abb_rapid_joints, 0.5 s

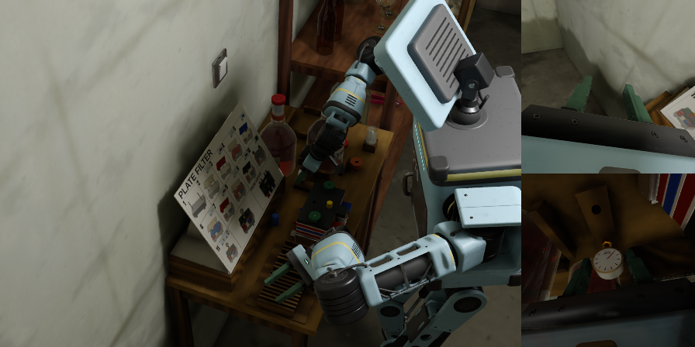R joints 71 65 -101 122 -148 67 -85, 373 -333 60, 37 -14 -92, 34 94 -1, 54. L joints 93 29 -124 122 15 -112 -46, 450 220 190, 80 47 -38, 50 -86 0, 50. Torso joints 510. Base. Camera 447 1156 1544, 3 -71 -71, -100 -4 0
T_ROB_R: MoveAbsJ [70.7,65.0,-101.0,121.8,-147.7,66.9,-85.0], vmax, fine, tool0;
T_ROB_R: g_MoveTo 54.1;
T_ROB_L: MoveAbsJ [92.8,28.7,-123.9,121.9,14.9,-112.2,-45.8], vmax, fine, tool0;
T_ROB_L: g_MoveTo 50.3;
Set_torso [510.1];
Set_base [0.0,0.0,0.0];

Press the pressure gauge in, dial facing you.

T_ROB_R: MoveAbsJ [71.2,65.4,-100.7,122.7,-147.1,67.7,-85.2], vmax, fine, tool0;
T_ROB_R: g_MoveTo 32.5;
Set_base [0.1,0.0,0.0];
